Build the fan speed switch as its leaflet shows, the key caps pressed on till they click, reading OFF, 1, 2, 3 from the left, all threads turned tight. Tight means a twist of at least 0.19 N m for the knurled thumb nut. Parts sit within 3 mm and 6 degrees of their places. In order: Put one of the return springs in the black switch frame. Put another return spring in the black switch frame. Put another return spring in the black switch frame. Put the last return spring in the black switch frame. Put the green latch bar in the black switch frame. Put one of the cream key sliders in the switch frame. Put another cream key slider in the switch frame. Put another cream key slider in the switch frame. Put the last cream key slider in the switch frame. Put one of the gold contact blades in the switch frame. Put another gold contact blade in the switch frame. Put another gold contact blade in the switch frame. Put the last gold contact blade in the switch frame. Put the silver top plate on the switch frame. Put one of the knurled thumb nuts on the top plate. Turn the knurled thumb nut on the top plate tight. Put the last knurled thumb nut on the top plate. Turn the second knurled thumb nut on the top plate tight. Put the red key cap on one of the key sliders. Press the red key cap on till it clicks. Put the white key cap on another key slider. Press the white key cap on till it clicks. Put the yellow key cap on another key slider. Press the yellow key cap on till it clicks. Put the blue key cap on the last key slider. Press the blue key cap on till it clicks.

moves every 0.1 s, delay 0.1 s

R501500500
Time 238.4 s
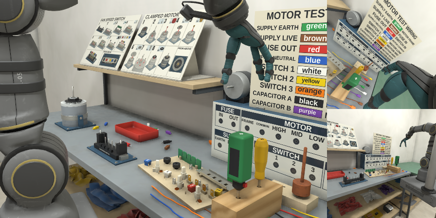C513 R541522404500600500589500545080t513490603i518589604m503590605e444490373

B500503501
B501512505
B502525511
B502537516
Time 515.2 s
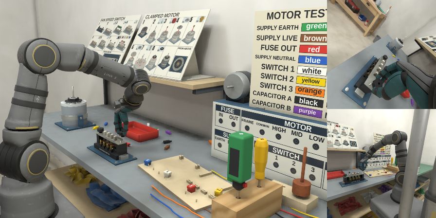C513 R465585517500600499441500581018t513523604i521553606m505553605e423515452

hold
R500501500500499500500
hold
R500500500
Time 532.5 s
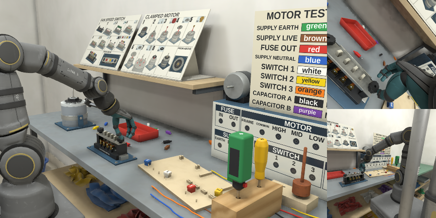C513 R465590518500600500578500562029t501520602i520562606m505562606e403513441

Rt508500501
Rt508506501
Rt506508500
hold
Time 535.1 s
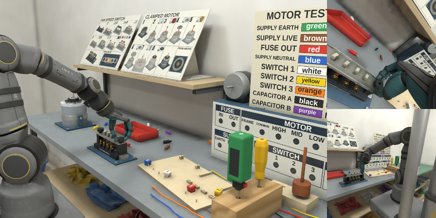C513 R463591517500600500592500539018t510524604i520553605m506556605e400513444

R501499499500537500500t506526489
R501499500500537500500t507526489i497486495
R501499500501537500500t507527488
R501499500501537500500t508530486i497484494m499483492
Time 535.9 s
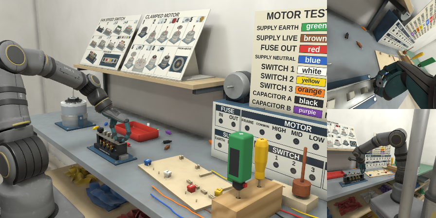C513 R463591518500600500595500469015t508525603i523552605m503554605e397518460

hold
hold
Rt512533483i494483492
hold
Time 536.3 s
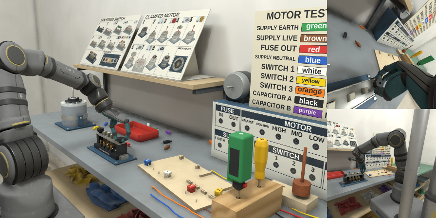C513 R463591518500600500595500467015t509525603i523552605m503554605e397518461

hold
hold
R501500499500507500500
R501500499500514500500
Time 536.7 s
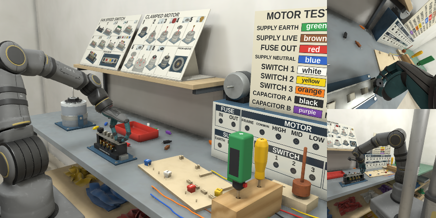C513 R463591518500600500595500467016t510525603i519554605m503554604e397518461

R501500499500520500500
R501500499500521500500
R501500499500516501500
hold
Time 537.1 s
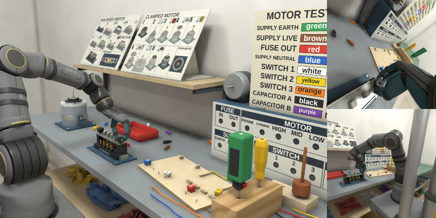C513 R463591518500600500587500450016t510525603i519554605m503554604e395521467

hold
hold
R500500499500501500500
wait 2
R501500499500507500500
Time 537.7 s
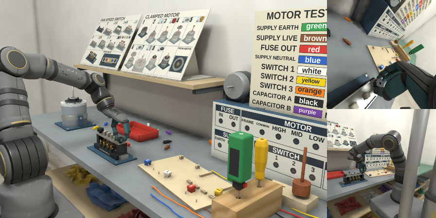C513 R463591518500600500584500446016t510525603i519554605m503554604e394522469

R501500499500514500500t512534482i498480492
R501500499500520500500
R501500499500521500500
R501500499500516501500
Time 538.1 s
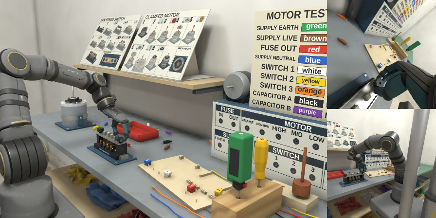C513 R463591518500600500578500437016t510525603i519554605m503554604e394524472

hold
hold
R500500499500502500500
hold
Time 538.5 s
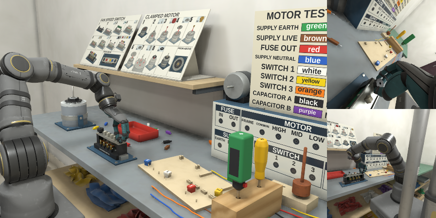C513 R463591518500600500569500428016t510525603i520553605m503554604e394527476

hold
hold
R501500499500508500500
R501500499500515500500e506506511
R501500499500520500500
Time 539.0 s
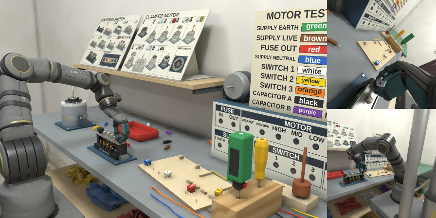C513 R463591518500600500566500425016t510525603i520553605m503554604e394527476

R501500498500521501500t514534482i497480491
R501500498500516501500
hold
R500500498500505500500
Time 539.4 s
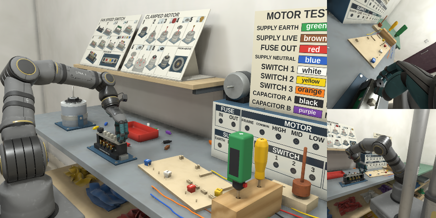C513 R464591518500600500551500414016t509525603i518553605m503554604e397530481

hold
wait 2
Rt512527489i499485494m501487494
Rt505510498i500495499m501495499
Rt500499500i500501500m500501500
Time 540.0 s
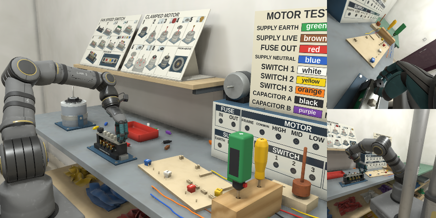C513 R464591518500600500549500413017t509524604i519553605m503554604e397530481

R500499499i499502500
Rt500499500i499502500m499502500
Rt501499500i499502500m499502500
Rt501494500i499505500m500506500
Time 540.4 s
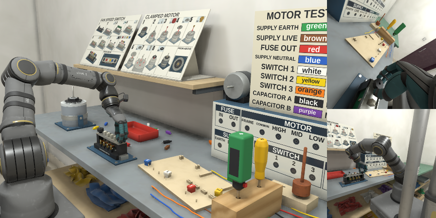C513 R463591517500600500549500413022t509522604i519556605m503556605e397530481

Rt503494500i500507500m502505500
Rt503496500i501504500
Rt502499500m502501500
Ri501499500
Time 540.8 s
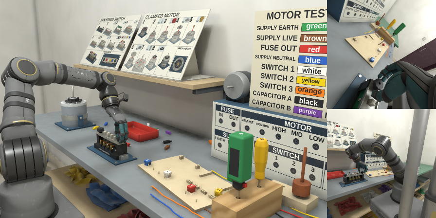C513 R463591517500600500548500412033t511516604i519562605m504561605e397530481

Rt501501500
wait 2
R501495499
R501490499
R501486500
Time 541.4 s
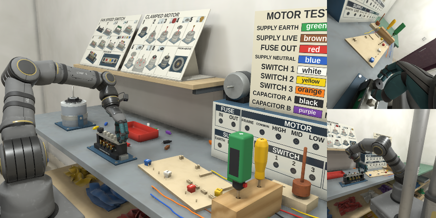C513 R464590517500600500548500412031t512517604i520561605m505561605e397530481

R500486500
R500489500
hold
R501497499
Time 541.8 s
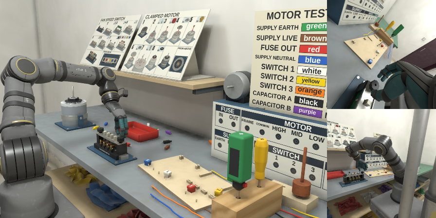C513 R463586517500600500548500412031t512517604i520561605m505561605e397529481

hold
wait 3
Re498503502
Re491510507
Re485517512
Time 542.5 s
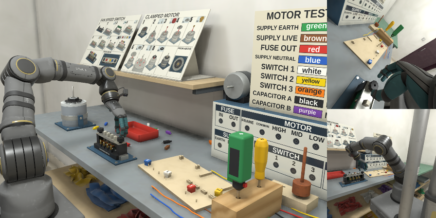C513 R463586517500600500548500412031t512517604i520561605m505561605e397529481

Re482523516
Re483525516
hold
hold
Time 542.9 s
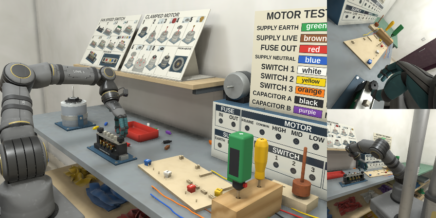C513 R463586517500600500548500412031t512517604i520561605m505561605e392535485

hold
hold
hold
R503495497
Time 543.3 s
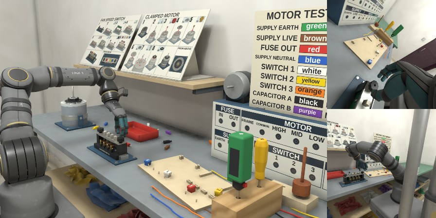C513 R463586517500600500548500412031t512517604i520561605m505561605e391538486

R506490494501500500500
R515485484501500499500
R525484472502499498500
R536486460502498497500
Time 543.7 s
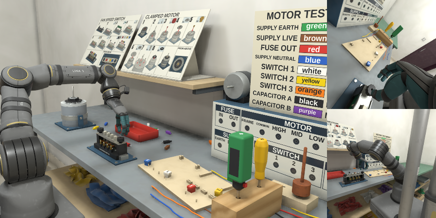C513 R466583515500600501548500413031t512517604i520561605m505561605e391537485

R543491453502498496500
R546496449502498496500
R548500447502498496500
R548504446503498496500
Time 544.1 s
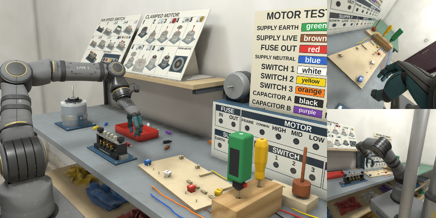C513 R479580501504600503550501414031t512517604i520561605m505561605e393532482

R548506445503498495500
R548509445503498495500
R548511446502497495500
R548513447502497495500
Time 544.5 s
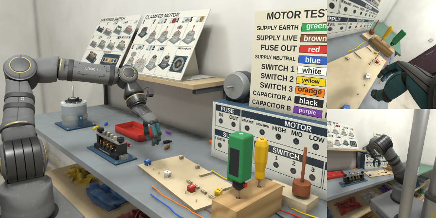C513 R494582484508599507552502415031t512517604i520561605m505561605e398529480

R548515447502498495500
R547518447502498495500
R546522449502498495500
R542525453502498495500
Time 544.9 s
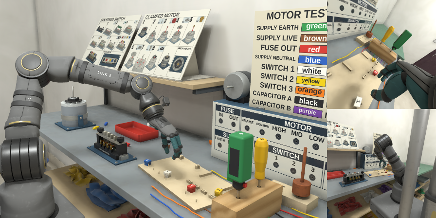C513 R509587467512599509554501416031t512517604i520561605m505561605e408526478

R536528459502498496500
R526526471
R517522482501499497500
R508514491
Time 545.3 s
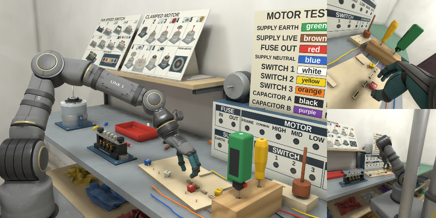C513 R520595455516598512556501417031t512517604i520561605m505561605e420525477

hold
hold
hold
hold
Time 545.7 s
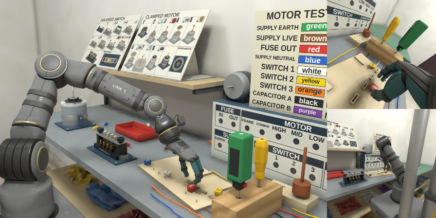C513 R521598454517598512556500417031t512517604i520561605m505561605e423526477

R501500500
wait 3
R500506499500498500500
R500512498500496500500
R500518498
R500519498500497500500
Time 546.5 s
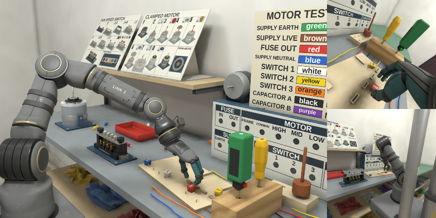C513 R521600454517598512558500418031t512517604i520561605m505561605e423526477

R500515499
hold
hold
hold
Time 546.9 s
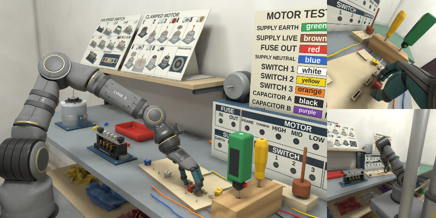C513 R521605453517598512560500420031t512517604i520561605m505561605e425527478

hold
Rt500502500i500498500m501498500
Rt500504500i500495500m501496500
hold
Rt500503500i500495500m500496500
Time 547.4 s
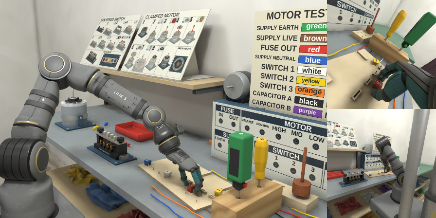C513 R521605453517598512560500420028t513519604i520559605m506559605e425527478

Rt500503500i500495500m500496500
Ri500495500m500496500
Rt500503500i500495500m500496500
Rt500503500i500495500m500496500
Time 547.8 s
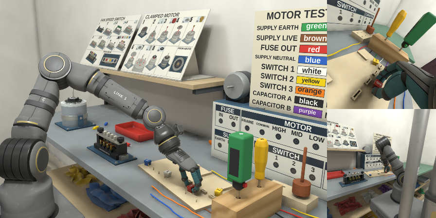C513 R521605453517598512560500420019t513522604i520553605m506554605e425527478

Rt500503500i500495500m500496500
Rt500498500i500500499m500496500
Rt500503500i500498499m499499500
Rt501509498i499496499m499498499
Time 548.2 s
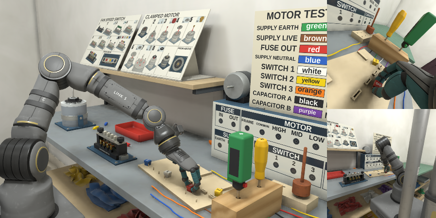C513 R521605453517598512560500420015t512522604i520549606m506551605e425527478

Rt501515496i499494498m499497498
Ri499493498m500495498
R500499500t501514496i499492497m500494497
R499494501
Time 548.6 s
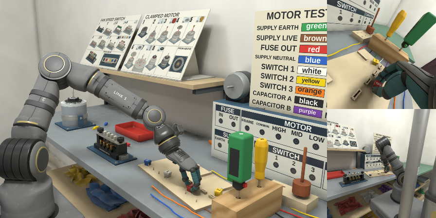C513 R521605453517598512560500420013t512525604i520549605m505551605e425527478

R497489503500498501500
R491482512499494501500
R483477520498489501500
R474476531498484501500
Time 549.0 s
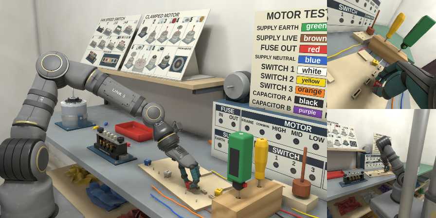C513 R520602455516598513561500421012t512524604i520549605m505550605e423526477

R467477538498480501500
R464480542498477502500
R462482544498476502500
R461484544498476502500
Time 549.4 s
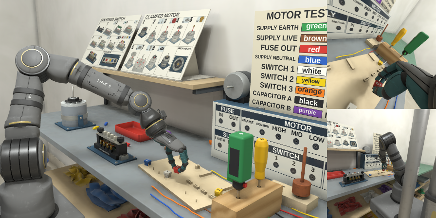C513 R511594465513598513576499435012t512524604i520549605m505550605e410521472

R461486545498476502500
R460487545499475502500
R461488546499475502500
R461489546499475502500
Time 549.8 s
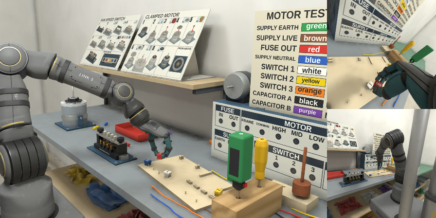C513 R498590480508599513590499457012t512524604i520549605m505550605e397519464

R461490546499475502500
R460491546500475501500
R460491546501475501500
R460491546501475501500
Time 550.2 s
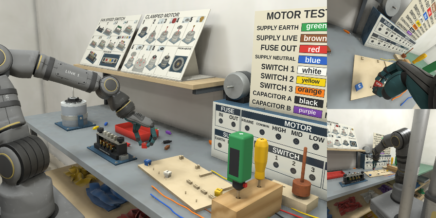C513 R485586494503599514599500483012t512524604i520549605m505550605e389519457

R461492546501475502500
R461493546501475502500
R461494546502475502500t503514496
R460495546502475502500
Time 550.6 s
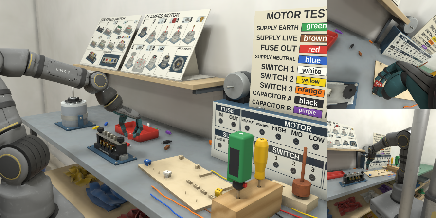C513 R472584509498599514599501510012t512524604i520549605m505550605e387518451

R460495546503475501500
R460497546503475501500
R461498546503475501500
R463501543503476501500
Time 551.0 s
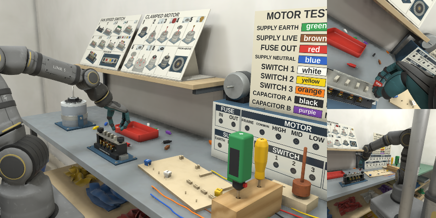C513 R459582524493599515593501537012t513524604i520549605m505550604e390517447

R467503539503478501500
R475506530503484501500
R483508520502489501500
R491506511
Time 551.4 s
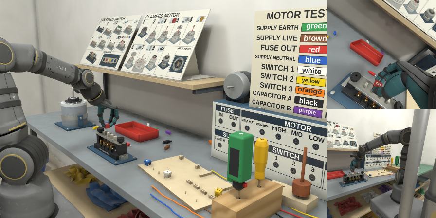C513 R448583537488598515581500558012t513524604i520549605m505550604e397515446

hold
hold
hold
R501500500
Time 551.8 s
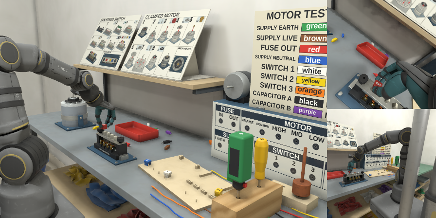C513 R445585539487598516578500562012t513524604i520549605m505550604e399514447

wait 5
R501502500501501501500
R502503501502503501500
R502505501502505501500
R503505501502505501500
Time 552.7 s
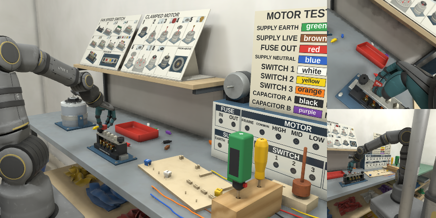C513 R445585540487598517579500561012t513524604i520549605m505550604e399514447

R502506501501504501500t501514496m500495499
R502507500
R501509500
R501509500
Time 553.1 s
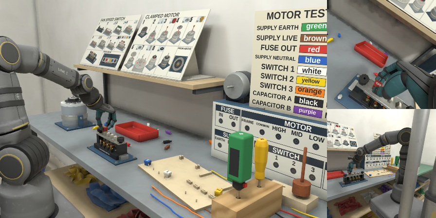C513 R446587540487597519582500558012t512524604i520549605m506550605e399514449

R501506500
R501503500
hold
hold
hold
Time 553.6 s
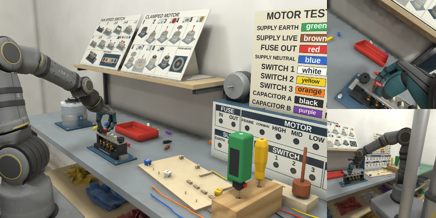C513 R446589540487597519582500557012t512525604i520549605m506550605e399514449

Rt501507498i499496499m500497499
Rt499500500i500499500m500499500
Rt500499500i500501500m500501500
Rt500499500i500502500m500502500
Rt500499500i500503500m500503500
Rt500498500i500503500m500503500
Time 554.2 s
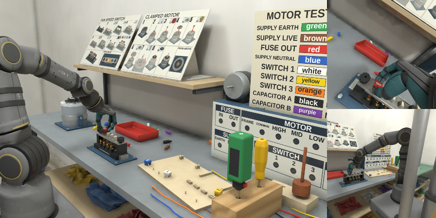C513 R446589540487597519582500557016t512522604i520550605m506552606e399514449

Rt500496500i500503500m500504500
Rt501498500i500505500m500505500
Rt501500500m500503500
hold
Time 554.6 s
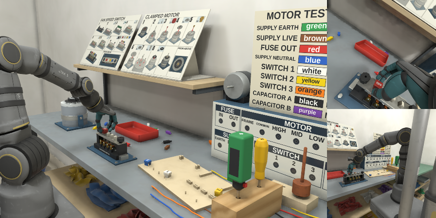C513 R446589540487597519582500557023t512520604i520554605m506556606e399514449

R501497500t500501500m499500500
R501491499
R503487502497499497500
R506485506490496492500e493503512
